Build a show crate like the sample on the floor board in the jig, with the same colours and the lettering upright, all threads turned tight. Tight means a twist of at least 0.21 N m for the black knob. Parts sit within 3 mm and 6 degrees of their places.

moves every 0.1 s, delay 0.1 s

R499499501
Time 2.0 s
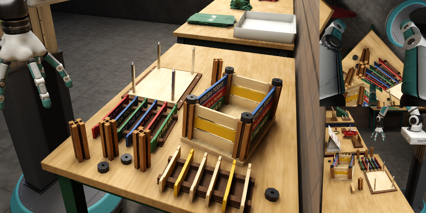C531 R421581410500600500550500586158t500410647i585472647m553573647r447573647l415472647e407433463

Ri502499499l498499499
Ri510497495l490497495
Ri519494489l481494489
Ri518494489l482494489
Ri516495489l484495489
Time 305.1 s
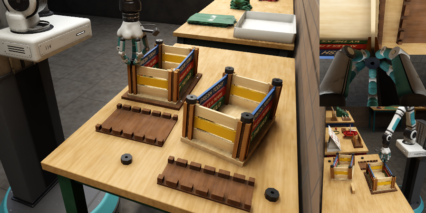C531 R476598507500600500403500475034t500475646i524493646m515521646r485520646l476491646e412456504

R499499500500488500500t500496501i504499501m502503501r498503501l496500501
R499499499500467500500
R499499499500453500500
R499499499500449500500l501500500
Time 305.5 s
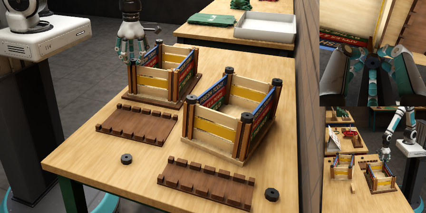C531 R476598507500600499429499430042t500471647i528491647m517524647r483523647l472491647e412456504

R499500500500449500500
R499500500500449500500
R499499499500448500500
R499499499500448500500
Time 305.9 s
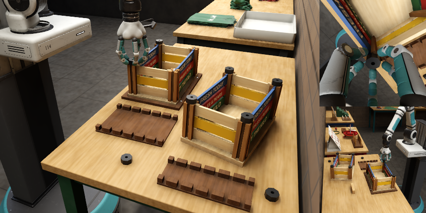C531 R476598507500600499489499401042t500471647i528491647m517524647r483523647l472491647e412456504

R499499499501448501500
R499499499501448501500
R499499499500449500500
R499499500500449500500
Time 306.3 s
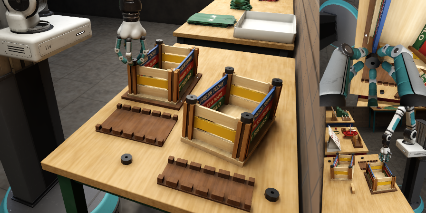C531 R476598507500600500562500422042t500471647i528491647m517524647r483523647l472491647e412456504

R499499500500448500500
R499500499500448500500
R499500499500449500500
R499499499500449500500
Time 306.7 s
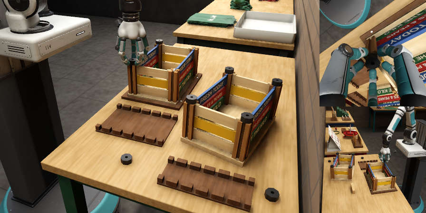C531 R476598507500600499599500488042t500471647i528491647m517524647r483523647l472491647e412456504

R499499499500448501500
R499499500500448501500
R499499500501448500500
R499499499501448500500
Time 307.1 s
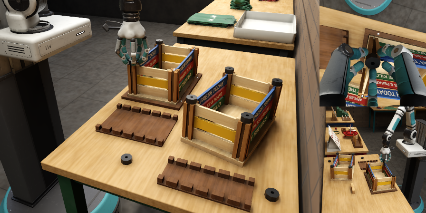C531 R476598507500600500572500570042t500471647i528491647m517524647r483523647l472491647e412456504

R498499499500449500500
R499499500500449500500
R499499500500448500500
R499500499500448500500
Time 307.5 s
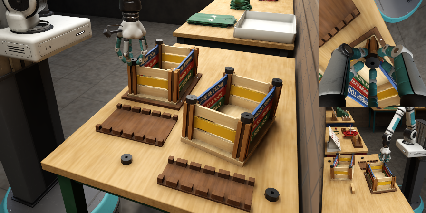C531 R476598507500600499502501600042t500471647i528491647m517524647r483523647l472491647e412456504

R499500499500448500500
R499499499500449500500
R499499499500449500500t500504500i496501500m498497500r502497500l504502500
R499499499500448500500t500505500i495501500m497496500r503496500l505502500
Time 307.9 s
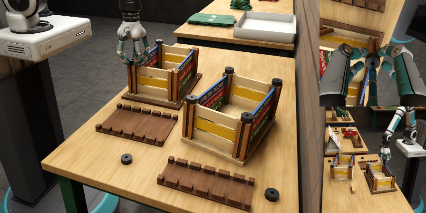C531 R476598507500600499439500579041t500471647i527492647m517523647r483523647l473491647e412456504

R499499500500448500500t500505500i495501500m497496500r503496500l505502500
R499499500501448500500t500505500i495501500m497496500r503495500l506502500
R499499499501460500500t500505500i495502500m497496500r503495500l506502500
R499499499500481500500t500505500i499500500m497496500r503495500l506502500
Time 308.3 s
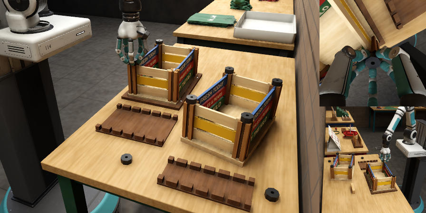C531 R476598507500600500401500516029t500478647i522493647m513518647r486518648l479493648e412456504

Rt500500499m497495499r501500499l501500499
Rt500506497i491503496m496493496r506493495l509503495
Rt500515492i478507488m488484489r513483488l520507488
R499500499500512500500t500523487i469510479m482476480r519475480l530511479
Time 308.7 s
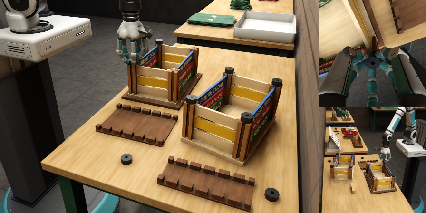C531 R476598507500600500401500515027t500479647i521493647m512517647r486517647l480493647e412456504

R499499499500533500500t500518490i476508485m486481485r516480485l525509484
R498499499500547500500t500516491i478508486m487482486r515481486l523506486
R498499499500551500500t500517491i477509486m486481486r516480485l525506485
R498499500500552500500t500519489i474510483m484479483r518477482l528507482
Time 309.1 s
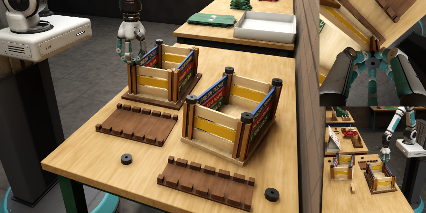C531 R476598507499600500428500569025t500480646i520493646m512516646r487517646l481494647e412456504

R498499500499552500500t500521487i471511480m482476480r519475480l530508479
R498498500499552500500t500522486i470512478m481475479r520474478l531508478
R498498500500552500500i470512479
R499498499500551499500
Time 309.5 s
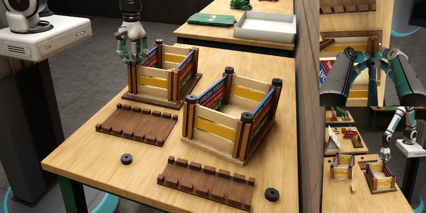C531 R476598507499600500498500600025t500480646i519493646m512516646r487516646l481494646e412456504

R499498499500551499500
R499498500500552500500
R499498500500552500500
R499498499500552500500
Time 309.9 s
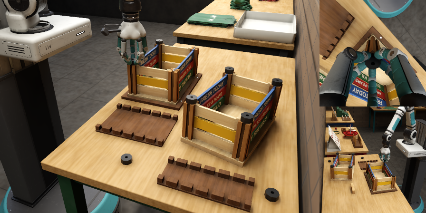C531 R476599507500600500569501573025t500480646i519493646m512516646r487516646l481494646e412456504

R499498499500552500500
R499498500499552500500
R499498499499552500500
R499498499500552499500i471512479l532507478
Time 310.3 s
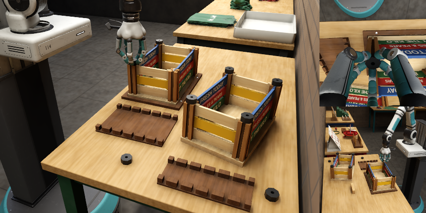C531 R476599507499600499600501502025t500480646i520493646m512516646r487516646l481494646e412456504

R499498499500552499500
R499498499500552500500
R499498499500551500500
R499498499500551500500
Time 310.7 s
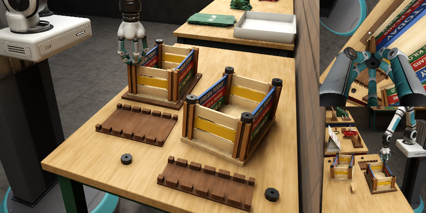C531 R476599507499600500573500431025t500480646i520493646m512516646r487516646l481494646e412456504

R499498499500552500500
R499498499500552500500
R499498499499552499500
R499498499499552500500i471513479m480476479r520475479l532506479
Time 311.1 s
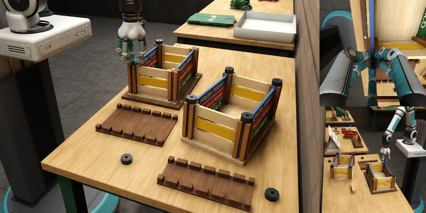C531 R476599507500600499503499400025t500480646i520493646m512516646r487516646l481494646e412456504

R499498499500552500500
R499498499500552499500
R499498499500552499500
R499498499500552500500t500511494i484507491m490486491r511486491l517504491
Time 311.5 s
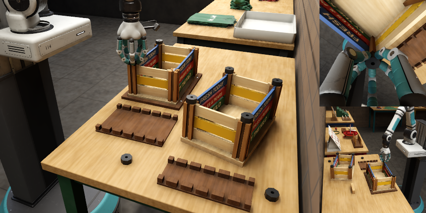C531 R476599507500600500431500427025t500480646i520493646m512517646r487516646l481494647e412456504

R499498499500552500500t500499500i499500500m500499500r501500500l501500500
R498498499500540500500i501500500m500501500r500501500l499500500
R498498499500519500500m500501500
Rt500500499i500501499m500501499r500500499l500500499
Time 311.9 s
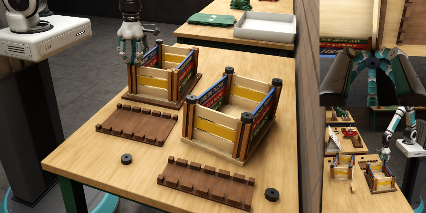C531 R476598507500600500403500475029t500478647i522492647m513518647r486518647l478494647e412456504

R499499500t500500499i500501499r500500499
Rt500496499i504500499m503504499r497503499l496498499
Rt500493500i507499499m504506500r496506499l493497499
R499499499500498500500m504505500r497505500
R499499499500481500500t500497501i504499501m502503501r499503501l496498501
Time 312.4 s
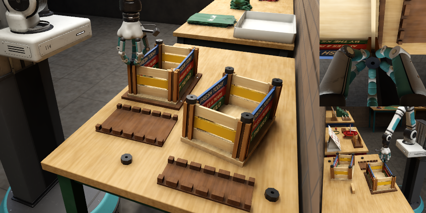C531 R476598507499600500403499475038t500473646i526492646m516522646r483521646l474492646e412456504

R499499499500461500500i501500501l499500501
R499499500500451500500
R499499500500449500500i499500500
R499499499500449500500
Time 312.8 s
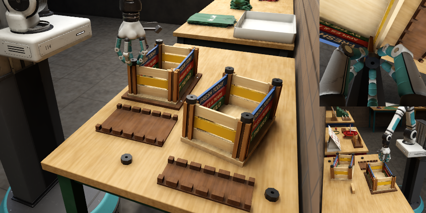C531 R476598507499600499433499426042t500471647i528491647m517524647r483523647l472491647e412456504

R498499499501449500500
R498499499501449500500
R499500499500450500500
R499500500500450500500
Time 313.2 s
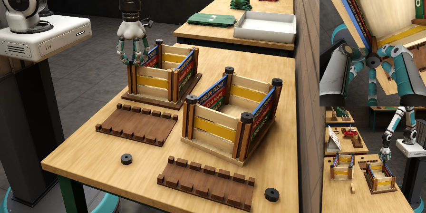C531 R476598507500600499513500401042t500471647i528491647m517524647r483523647l472491647e412456504

R499499500500449500500
R499499499500449500500
R499499499500449500500
R499499499500449501500
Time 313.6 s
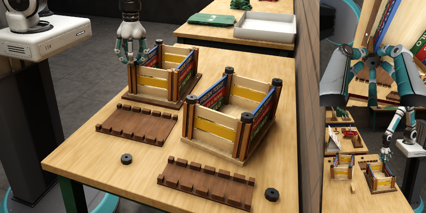C531 R476598507500600499572500431042t500471647i528491647m517524647r483523647l472491647e412456504

R499499499500450501500
R499500500501450500500
R499499500501449500500
R499499499500449500500
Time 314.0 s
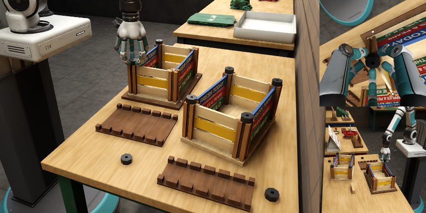C531 R476598507500600500599500510042t500471647i528491647m517524647r483523647l472491647e412456504

R499499499500449500500
R499500500500449500500
R499499499500450500500
R499499499500450500500
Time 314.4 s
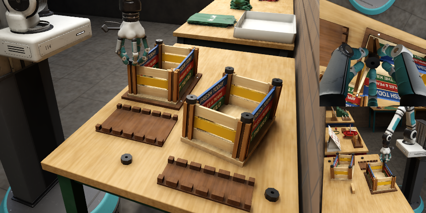C531 R476598507500600500571500570042t500471647i528491647m517524647r483523647l472491647e412456504

R499499499500449500500
R499499500500449500500
R499499500500449500500
R499499499500449500500t500501500i499500500m500499500r501499500l502500500
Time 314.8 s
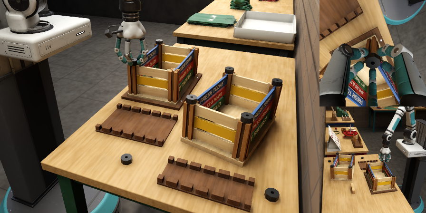C531 R476598507500600500503500600042t500471647i528491647m517524647r483523647l472491647e412456504

R499500499500449500500t500504500i496501500m498496500r503496500l505501500
R499500499500450500500t500505500i495502500m497496500r504496500l506502500
R499499500500450500500t500505500i495502500m497496500r504495500l506502500
R499499500500449500500t500505500i495502500m497496500r504495500l506502500
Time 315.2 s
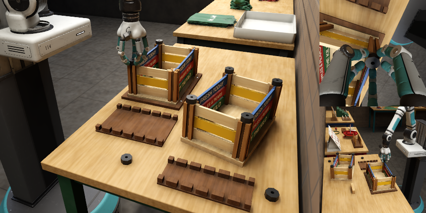C531 R476598507500600499433500574034t500475647i524492647m515521647r485520647l476492647e412456504

R499499499500460500500t500505500i495502500m497495500r504495500l506502500
R499499499500481500500t500503500i499500500m497495500r501499500l506502500
Rt500501499i498500499m499499499r503498498l503501498
Rt500510495i486504493m492489493r510487492l515505492
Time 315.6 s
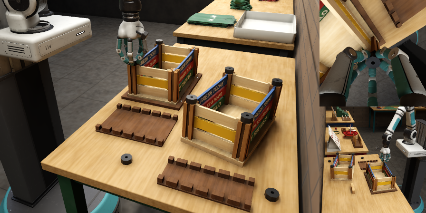C531 R476598507500600499407500536029t500478647i523493648m513518648r486518648l480493649e412456504

Rt500518489i474508484m485480484r517478483l525508482
R498499499500512500500t500524485i468510477m481474478r521472476l533511476
R498499499500533500500t500521488i472510481m483477482r519476480l529509480
R498498499500548500500t500517491i477509485m485481486r517479484l525507484
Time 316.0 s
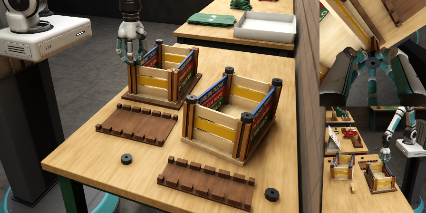C531 R476599507500600499417500556025t500480646i520493646m512517646r487516647l481495647e412456504

R498498499500553500500t500519489i474510483m484479483r518477482l528507481
R498498499500554500500t500521488i472511481m482476481r520475479l531508479
R498498499500554500500t500522486i470512479m481475479r521474477l532508477
R498498500500554500500
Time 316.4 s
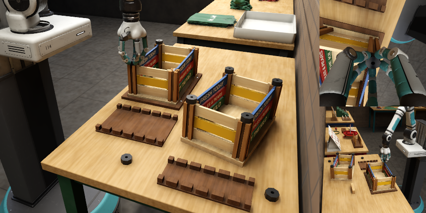C531 R476599507500600500473500596025t500480646i520493646m512517646r487516647l481495647e412456504

R498498500500554500500t500522487
R498498500500554500500
R499498500500553500500
R499498500499553500500
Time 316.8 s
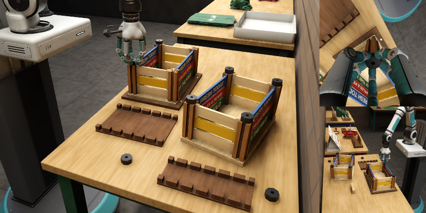C531 R476599507500600500551500586025t500480646i520493646m512517646r487516647l481495647e412456504

R499498500499553500500
R499498500500553499500
R499498499500554499500
R499498499500554500500i471513479m481476479l532507477
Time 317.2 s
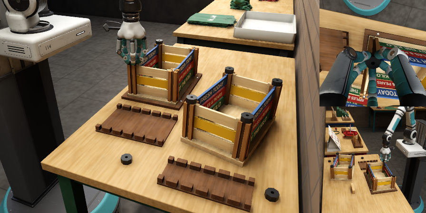C531 R476599507500600499597500523025t500480646i520493646m512517646r487516647l481495647e412456504

R500498500500553500500
R500498499500553499500
R500498499500553499500
R500498499500553500500
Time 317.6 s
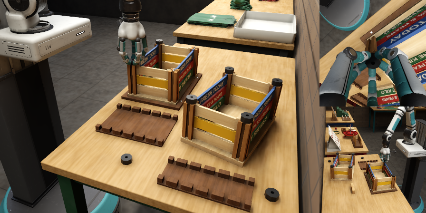C531 R476599507500600500578500438025t500480646i520493646m512517646r487516647l481494647e412456504

R500498500500553500500
R499498500500553499500
R499497499499553499500
R499497499500553500500t500519489i474513482m482478482r519476481l530505480
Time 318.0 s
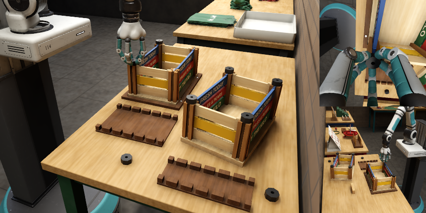C531 R476599507500600500519500402025t500480646i520493646m512517646r487516647l481495647e412456504

R499498500500554500500t500516491i478512486m484482486r516479485l526503484
R499498499500542500500t500518489i475515483m481480483r516476482l529503481
R500497499500520500500t500521488i473517480m478479480r516473479l532502479
R500498499500506500500t500522487i472520478m475479479r515471478l534500477
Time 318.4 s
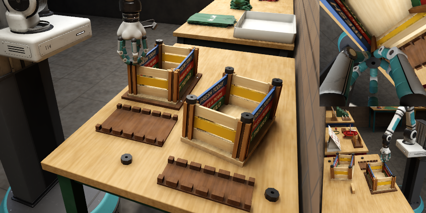C531 R476599507499600500455500410025t500480646i519489646m516514646r491518646l481498646e413456504

Ri473521478m474480479r514470478l534498478
Rt500521487i473522478m473480478r513469478l534497477
Ri473523478m473481479l534496477
hold
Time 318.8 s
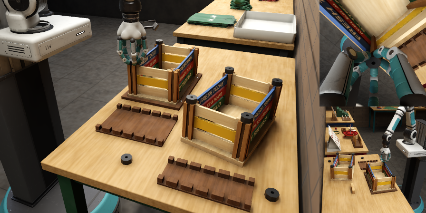C531 R476599507499600500454500411024t500481646i519490646m516514646r491518646l481498646e413457504

R499497499500512500500i473524478m473481479r513469478l535495477
R499497499500525500500
R499498499500523500500i473524477m472481478r512469478l535494477
R499498499500512500500
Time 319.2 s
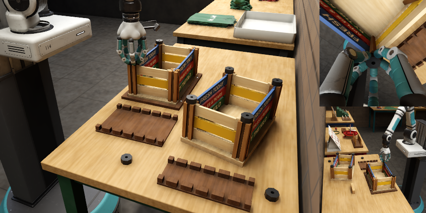C531 R476599507499600500437499422024t500480646i520490646m515515646r491518647l481497646e412456504

Ri474525477m471482478r511468478l535492477
hold
Rt500519488i473522478m474481479r513471479l534495477
Rt500509496i486509493m487492493r506486493l515500493
Rt500499500i500499500m500499500r501500500l500501500
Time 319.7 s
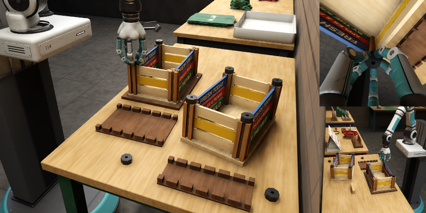C531 R476599507499600500433499425025t500480646i520490647m516515646r491518647l481498647e412456504

Rm500501500r499500500l499500500
R499498499i501501500m500501500l500499500
Rt500500499i501501499r499499499l500498499
Rt500499499i502501499m500502499r499500499l500498499
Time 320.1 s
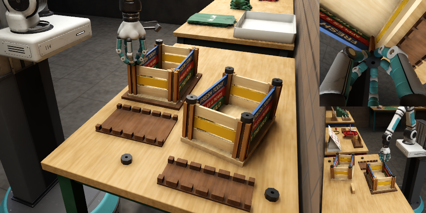C531 R476598507499600500432499426029t500478646i522489647m517516647r489520647l478498647e412456504

Rt500494499i506500499m502505499r496504499l495496499
Rt500490500i509500500m503510500r492507499l490493499
Ri507500501m502508501r493506500l491493500
Rt500496501i504501500m500505501r495503500l495496500
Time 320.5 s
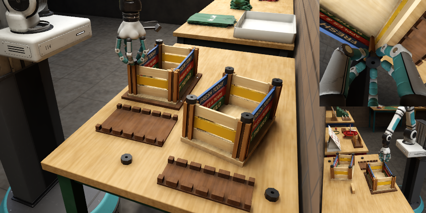C531 R476598507499600500432499427044t500470646i529489647m519523646r483525646l471492646e412456504

Ri501501500
Rl501500500
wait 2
R499492499
R499484498
